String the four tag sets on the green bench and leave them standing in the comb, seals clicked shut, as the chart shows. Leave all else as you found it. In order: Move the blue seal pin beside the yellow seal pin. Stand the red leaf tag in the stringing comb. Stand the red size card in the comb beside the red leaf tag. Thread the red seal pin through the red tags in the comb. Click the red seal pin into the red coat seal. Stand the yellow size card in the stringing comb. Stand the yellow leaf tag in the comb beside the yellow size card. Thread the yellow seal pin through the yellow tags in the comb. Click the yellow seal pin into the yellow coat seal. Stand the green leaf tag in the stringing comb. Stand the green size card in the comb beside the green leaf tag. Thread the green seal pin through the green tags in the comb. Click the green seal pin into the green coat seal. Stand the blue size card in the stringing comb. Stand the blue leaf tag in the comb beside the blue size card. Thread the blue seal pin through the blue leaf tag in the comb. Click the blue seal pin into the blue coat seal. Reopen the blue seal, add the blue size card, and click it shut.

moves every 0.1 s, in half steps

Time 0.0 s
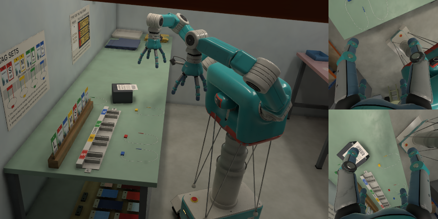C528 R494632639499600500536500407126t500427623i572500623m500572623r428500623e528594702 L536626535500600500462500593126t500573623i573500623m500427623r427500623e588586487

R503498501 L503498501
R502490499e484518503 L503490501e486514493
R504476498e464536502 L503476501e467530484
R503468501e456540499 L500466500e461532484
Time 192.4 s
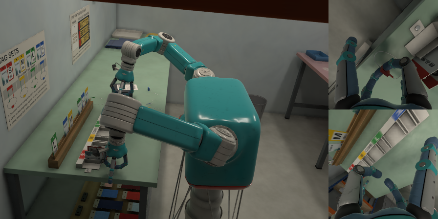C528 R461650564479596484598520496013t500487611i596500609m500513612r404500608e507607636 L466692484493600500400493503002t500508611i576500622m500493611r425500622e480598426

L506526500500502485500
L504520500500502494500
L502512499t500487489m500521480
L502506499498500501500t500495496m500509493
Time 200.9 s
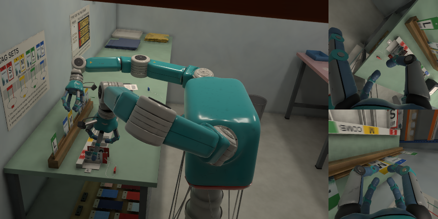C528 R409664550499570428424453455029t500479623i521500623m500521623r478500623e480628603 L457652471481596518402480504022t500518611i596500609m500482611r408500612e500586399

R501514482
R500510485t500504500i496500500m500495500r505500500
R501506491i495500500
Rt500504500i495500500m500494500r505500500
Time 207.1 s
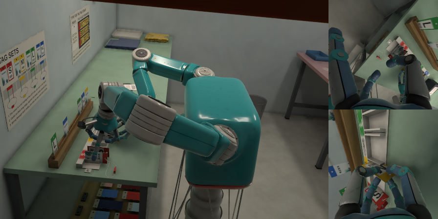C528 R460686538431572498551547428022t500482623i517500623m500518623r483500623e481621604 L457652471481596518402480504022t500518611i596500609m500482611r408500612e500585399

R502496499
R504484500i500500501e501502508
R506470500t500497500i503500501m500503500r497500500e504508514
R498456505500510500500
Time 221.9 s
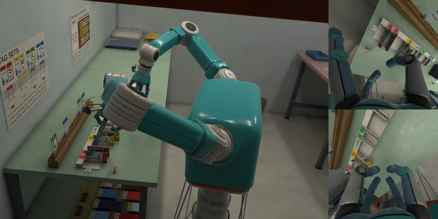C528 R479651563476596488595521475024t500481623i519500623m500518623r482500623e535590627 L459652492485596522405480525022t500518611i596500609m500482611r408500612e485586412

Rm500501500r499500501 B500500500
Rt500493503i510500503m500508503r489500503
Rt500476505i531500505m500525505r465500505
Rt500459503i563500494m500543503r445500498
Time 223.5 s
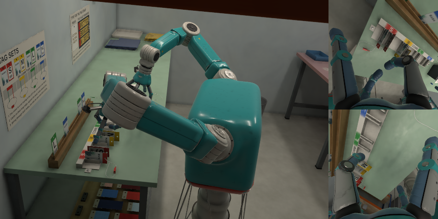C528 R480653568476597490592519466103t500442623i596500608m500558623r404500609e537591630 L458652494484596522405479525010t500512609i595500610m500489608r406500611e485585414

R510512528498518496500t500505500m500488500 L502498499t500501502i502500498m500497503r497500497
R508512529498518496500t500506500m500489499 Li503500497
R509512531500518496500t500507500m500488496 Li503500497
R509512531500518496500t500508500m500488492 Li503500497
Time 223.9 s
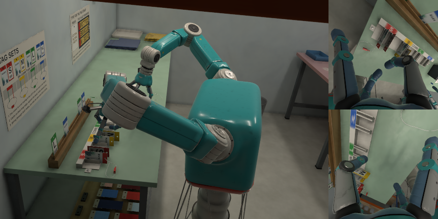C528 R482657575478597492587516453083t500448623i596500608m500545623r404500609e540592633 L458652494485596522405479525012t500513611i594500611m500488611r406500611e485585414

R508512529498518496500t500508500m500487489 Li503500497
R508512529499518498500t500508497m500489491
R508512529501518497500t500508495m500489495
R508512529500518496500t500510492m500490498
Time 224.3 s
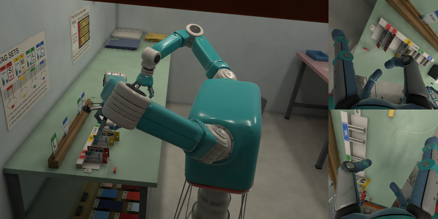C528 R483660582480598495580513441058t500458622i596500608m500530612r404500609e543594636 L458652494485596522405479525013t500513611i593500611m500487611r407500611e485585414

R507512532500518496500t500512490m500487499
R509512531498518496500t500511493m500488500
R508510529498520496500t500508496m500495500e514500507
R508512529500518496500t500506499m500495500
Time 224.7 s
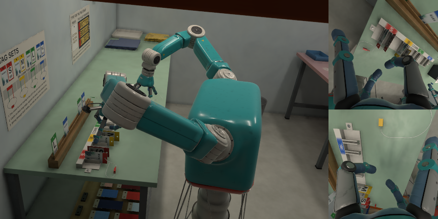C528 R485663588483598496571510431031t500472612i596500608m500517611r404500609e546595638 L458652494485596522405479525013t500513611i593500611m500487611r407500611e485585414

R509512531500518496500t500505500
R509512531498518496500t500505500
R509512531499518498500t500507500
R508512529501518497500
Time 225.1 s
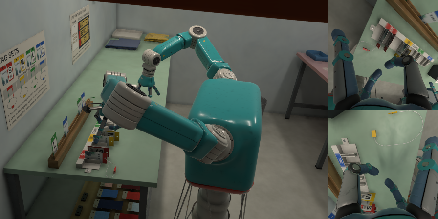C528 R486667596485599498560507420021t500479612i596500608m500514611r404500609e549597641 L458652494485596522405479525013t500513611i593500611m500487611r407500611e485585414

R508512529500518496500t500505500
R508512529500518496500t500505500
R509512531498518496500t500501499m500497499
R509512531498520496500t500502499m500499500
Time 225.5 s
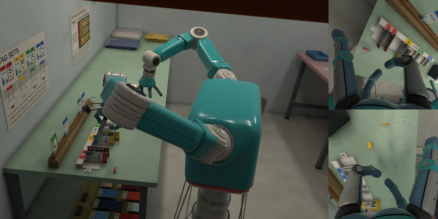C528 R487670603488599499548505413014t500485611i596500608m500513611r404500609e552598642 L458652494485596522405479525013t500513611i593500611m500487611r407500611e485585414

R508512529500518496500t500502500m500501500
R508512529500518496500t500502500m500501500
R509512531498518496500m500501500
R509512531498518496500
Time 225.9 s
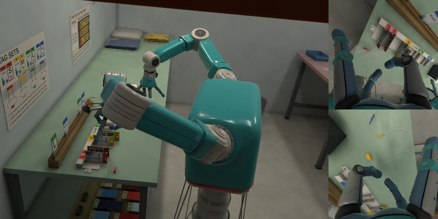C528 R489673609491600500537503407013t500487611i596500608m500513611r404500609e554600644 L458652494485596522405479525013t500513611i593500611m500487611r407500611e485585414

R508512529501518497500
R508510529501518497500
R508510529500518496500
R509512531498518496500
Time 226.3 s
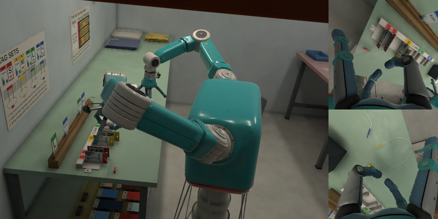C528 R490676616494600501524502403013t500487611i596500608m500513611r404500609e556602645 L458652494485596522405479525013t500513611i593500611m500487611r407500611e485585414

R508514529498518496500
R508512529500518496500e505500502
R508512529500518496500
R508512529499518498500
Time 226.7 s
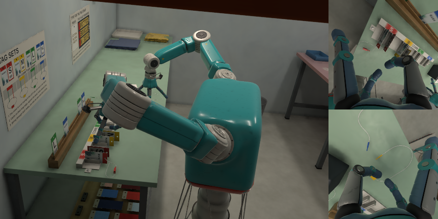C528 R492680623498600500508500400013t500487611i596500608m500513611r404500609e557603646 L458652494485596522405479525013t500513611i593500611m500487611r407500611e485585414

R508512529499518498500
R507508523501514497500
R504504514501508497500
R502500506
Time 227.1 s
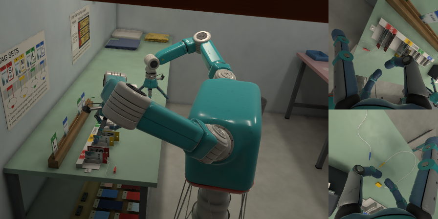C528 R493682628500600500498500400013t500487611i596500608m500513611r404500609e558604647 L458652494485596522405479525013t500513611i593500611m500487611r407500611e485585414

hold
R502496499500500500500
hold
R502508499
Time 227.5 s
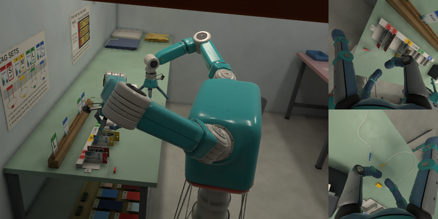C528 R493683628500600500497500400013t500487611i596500608m500513611r404500609e558604647 L458652494485596522405479525013t500513611i593500611m500487611r407500611e485585414

R504538500500502500500
R509558501500504500500
R507550501
R504536500
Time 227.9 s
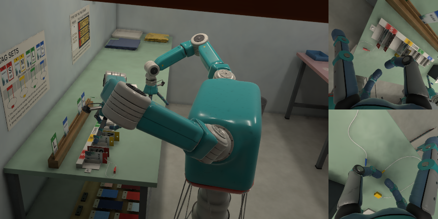C528 R494693629500600500496500400013t500487611i596500608m500513611r404500609e556608648 L458652494485596522405479525013t500513611i593500611m500487611r407500611e485585414

R504524500
R503514501
R502504499
hold
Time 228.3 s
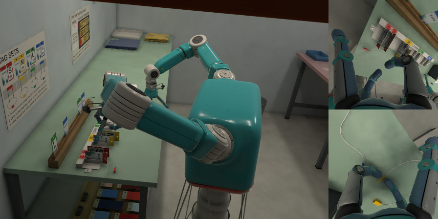C528 R494697629500600500496500400013t500487611i596500608m500513611r404500609e555609648 L458652494485596522405479525013t500513611i593500611m500487611r407500611e485585414

hold
hold
hold
hold
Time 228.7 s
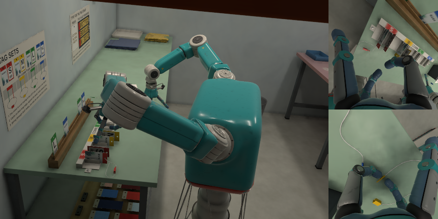C528 R494697629500600500496500400013t500487611i596500608m500513611r404500609e555609648 L458652494485596522405479525013t500513611i593500611m500487611r407500611e485585414

R502498499
R502500499
R502502499
hold
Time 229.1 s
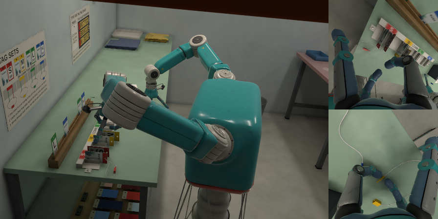C528 R494697629500600500496500400013t500487611i596500608m500513611r404500609e555609648 L458652494485596522405479525013t500513611i593500611m500487611r407500611e485585414

hold
Rt500504500m500496500
hold
Rt500504500m500496500
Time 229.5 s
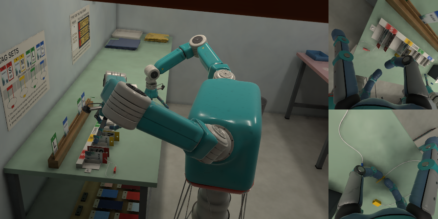C528 R494697629500600500496500400007t500490611i596500608m500511611r404500609e555609648 L458652494485596522405479525013t500513611i593500611m500487611r407500611e485585414

Rt500504501m500496501
Rt500504501m500496501
Rt500504501m500496501
Rt500501500m500499500
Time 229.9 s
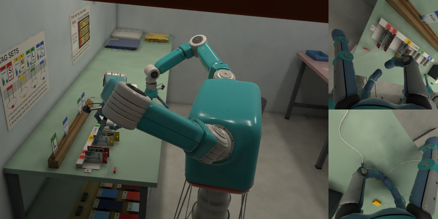C528 R494697629500600500496500400000t500494612i596500608m500507612r404500609e555609648 L458652494485596522405479525013t500513611i593500611m500487611r407500611e485585414

Rt500502498i499500501m500497497r501500501
Rt500503496i495500504m500495495r504500503
Rt500503497r505500504
Rt500503498i495500504m500494497r505500504
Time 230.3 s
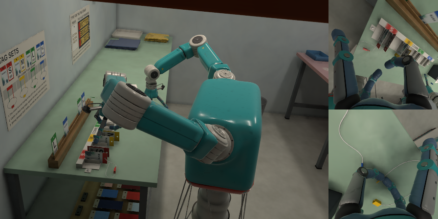C528 R494697629500600500496500400000t500494610i593500611m500507610r406500610e555609648 L458652494485596522405479525013t500513611i593500611m500487611r407500611e485585414

Ri495500504r505500504
hold
Rt500504498i494500504r505500504
hold
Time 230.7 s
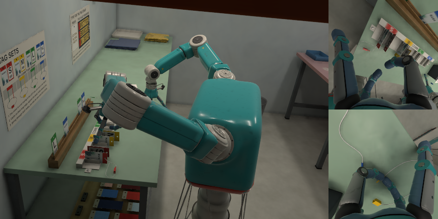C528 R494697629500600500496500400000t500494611i588500615m500506611r407500611e555609648 L458652494485596522405479525013t500513611i593500611m500487611r407500611e485585414

R502490499
R500472500i495500503m500494496r505500504
R497446497500498500500r505500504
R489416489501490502500t500505497i497500502m500493495r505500503
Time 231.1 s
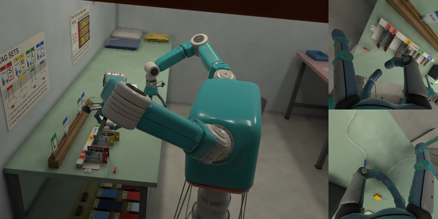C528 R494691628500600500496500400000t500494611i584500617m500506611r411500615e557608648 L458652494485596522405479525013t500513611i593500611m500487611r407500611e485585414

R474390480503480503500t500505496i496500502m500492494r503500502
R460374467506472504500t500506495i495500503m500491493r502500501
R450366458509466505500i495500503r504500503e473452472
R446362455509464505500e466450466
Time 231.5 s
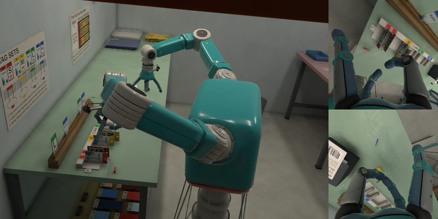C528 R487669623497600503513504401000t500495611i580500620m500507611r415500617e555599644 L458652494485596522405479525013t500513611i593500611m500487611r407500611e485585414

R451364460507464506500i497500502e468454466
R463370470507466506500i498500501r499500499
R479374481507466506500
R491374489507466506500
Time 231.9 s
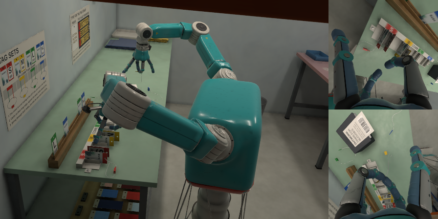C528 R478639616491599508539511408000t500495611i577500622m500507611r418500619e550590637 L458652494485596522405479525013t500513611i593500611m500487611r407500611e485585414

R499374492507466506500
R504374483507466506500
R504374472507466506500e496456465
R505374461509466505500e492452456
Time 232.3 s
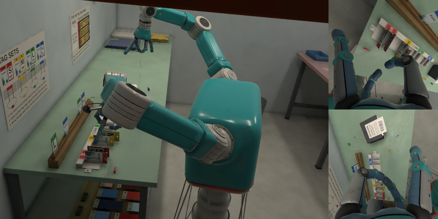C528 R478609612483598510563519425000t500495611i576500622m500507611r419500620e549581631 L458652494485596522405479525013t500513611i593500611m500487611r407500611e485585414

R508390451509470505500e489458455
R508430442506476504500
R507464434504480505500
R509482423503484503500
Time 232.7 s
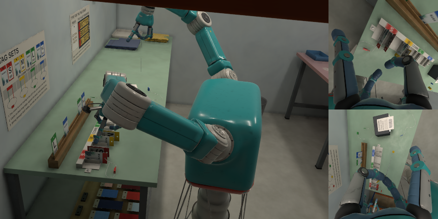C528 R479592599478597511576525440000t500495611i576500622m500507611r419500620e547574623 L458652494485596522405479525013t500513611i593500611m500487611r407500611e485585414

R512490410503484503500
R512496399503486503500
R512496399502486504500
R512496404501486502500
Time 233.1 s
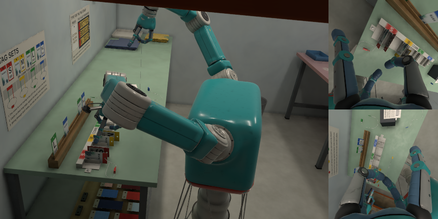C528 R481591578474596511582528450000t500495611i576500622m500507611r419500620e544570616 L458652494485596522405479525013t500513611i593500611m500487611r407500611e485585414

R511496413503486501500e487480460
R509498424503486503500e491482463
R509498433503486503500e490488467
R507498445503484503500
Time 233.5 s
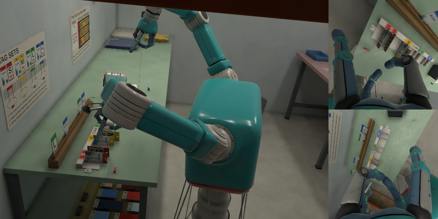C528 R483591561472595511586530459000t500495611i576500622m500507611r419500620e541567607 L458652494485596522405479525013t500513611i593500611m500487611r407500611e485585414

R505496456502484504500
R506496467501486502500
R505498476503486501500
R503498486503484503500
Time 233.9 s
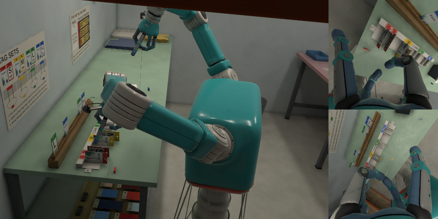C528 R484591554469595509589532469000t500495611i576500622m500507611r419500620e540566603 L458652494485596522405479525013t500513611i593500611m500487611r407500611e485585414

R502498495502488504500
R502496499501494502500
hold
hold
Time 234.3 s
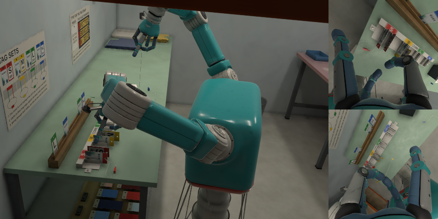C528 R484591552467594508591534476000t500495611i576500622m500507611r419500620e540566604 L458652494485596522405479525013t500513611i593500611m500487611r407500611e485585414

hold
R503498501
B502500508
B506500524
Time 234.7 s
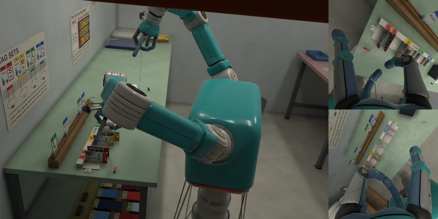C528 R484591552467594508591534476000t500495611i576500622m500507611r419500620e539566604 L458652493484596522405479524013t500513611i593500611m500487611r407500611e485585413

R501498497 B509501542
B511502554
L501498497 B513504554
B512505546
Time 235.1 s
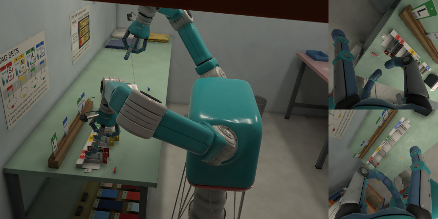C528 R475591541466594504593534489000t500495611i576500622m500506611r419500620e519566599 L457652480482596519403479511013t500513611i593500611m500487611r407500611e496585403

L500498500 B508507527
B504509508
R506496504 L504496505
hold
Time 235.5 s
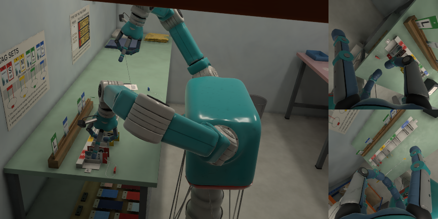C528 R469591535466594501594534496000t500495611i576500622m500506611r419500620e513566598 L456652473480596518402479504013t500513611i593500611m500487611r407500611e499585400

hold
hold
hold
B500500500
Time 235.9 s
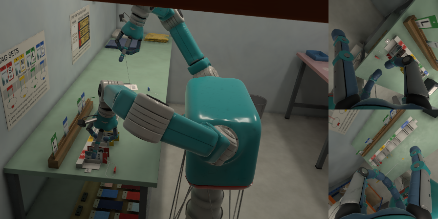C528 R469591536466594501594534495000t500495611i576500622m500506611r419500620e513566598 L456652473480596518402479504013t500513611i593500611m500487611r407500611e499585401

hold
hold
hold
hold
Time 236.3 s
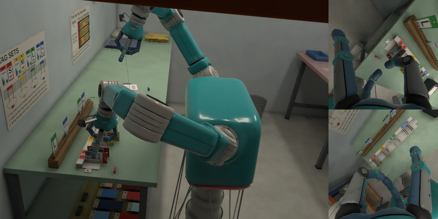C528 R469591536466594501594534495000t500495611i576500622m500506611r419500620e513566598 L456652473480596518402479504013t500513611i593500611m500487611r407500611e499585401

hold
hold
hold
hold
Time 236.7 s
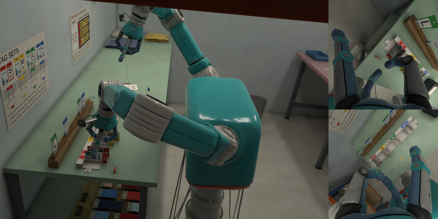C528 R469591536466594501594534495000t500495611i576500622m500506611r419500620e513566598 L456652473480596518402479504013t500513611i593500611m500487611r407500611e499585401

hold
hold
hold
hold
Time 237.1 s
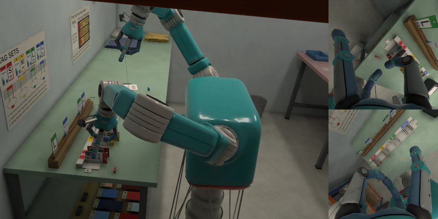C528 R469591536466594501594534495000t500495611i576500622m500506611r419500620e513566598 L456652473480596518402479504013t500513611i593500611m500487611r407500611e499585401

hold
hold
hold
hold
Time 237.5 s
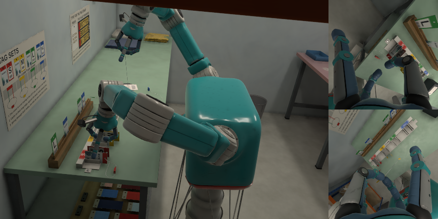C528 R469591536466594501594534495000t500495611i576500622m500506611r419500620e513566598 L456652473480596518402479504013t500513611i593500611m500487611r407500611e499585401

hold
hold
hold
hold
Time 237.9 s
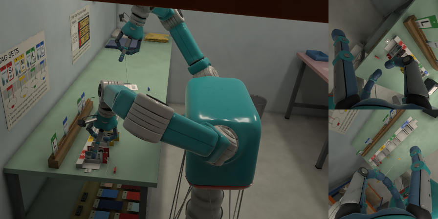C528 R469591536466594501594534495000t500495611i576500622m500506611r419500620e513566598 L456652473480596518402479504013t500513611i593500611m500487611r407500611e499585401

hold
hold
hold
hold
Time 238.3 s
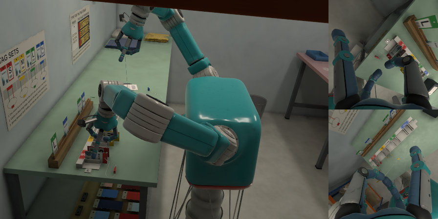C528 R469591536466594501594534495000t500495611i576500622m500506611r419500620e513566598 L456652473480596518402479504013t500513611i593500611m500487611r407500611e499585401

hold
hold
hold
hold
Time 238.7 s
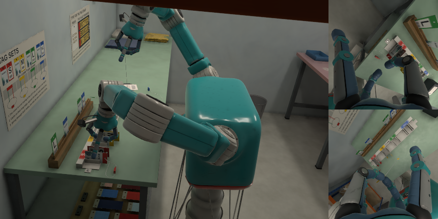C528 R469591536466594501594534495000t500495611i576500622m500506611r419500620e513566598 L456652473480596518402479504013t500513611i593500611m500487611r407500611e499585401

hold
hold
hold
hold
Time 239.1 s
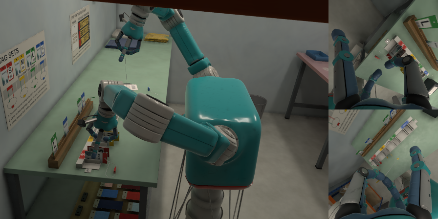C528 R469591536466594501594534495000t500495611i576500622m500506611r419500620e513566598 L456652473480596518402479504013t500513611i593500611m500487611r407500611e499585401

hold
hold
hold
hold
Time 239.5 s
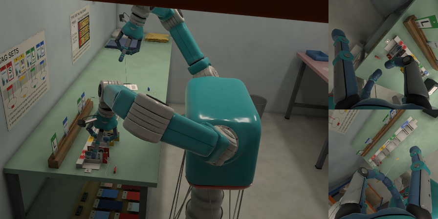C528 R469591536466594501594534495000t500495611i576500622m500506611r419500620e513566598 L456652473480596518402479504013t500513611i593500611m500487611r407500611e499585401

hold
hold
hold
R504526498
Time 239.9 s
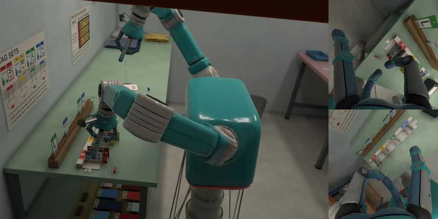C528 R469591536466594501594534495000t500495611i576500622m500506611r419500620e513566598 L456652473480596518402479504013t500513611i593500611m500487611r407500611e499585401

R505552496498500501500
R507542491
R514520481496498500500
R521506467494498500500
